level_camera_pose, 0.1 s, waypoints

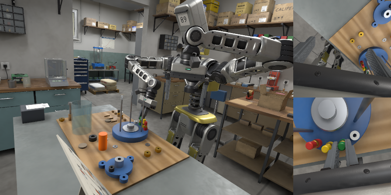R 2 369 902, -28 94 -21, -62 0 79, 14. L 145 149 572, 0 100 0, -95 0 30, 110. Base. Camera 1301, 2 26 96, 100 -9 0
R500592476472594479438500579014 L536537393500600500405500530110 B500500500

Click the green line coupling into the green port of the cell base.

R500596476474594479438501579000
